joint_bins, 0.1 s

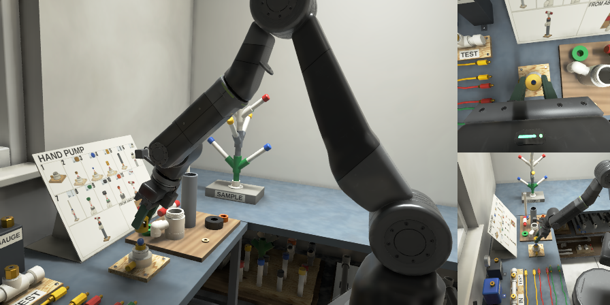R joints -26 41 93 1 18 -1, 600 197 126, 42 21 -88, 45 -89 0, 32. Torso joints 470. Base. Camera -146 614 476, 72 -67 -20, -67 -74 6

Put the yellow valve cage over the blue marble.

128 130 127 131 129 125 0 128 128 128 128
